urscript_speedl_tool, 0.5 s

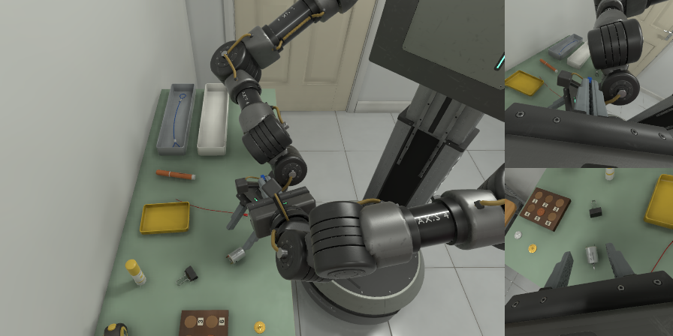R -28 715 396, -51 76 -40, -60 1 80, 56. L 28 532 407, -26 35 90, 95 -8 30, 3. Camera 815, 0 76 65, 100 0 0

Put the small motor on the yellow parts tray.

speedl(in_tool([-0.037, -0.001, 0.044, -0.01, 0.00, 0.02]), a=5) # right
rq_move(125) # right
speedl(in_tool([0.000, 0.000, 0.000, 0.00, 0.00, 0.00]), a=5) # left
rq_move(255) # left
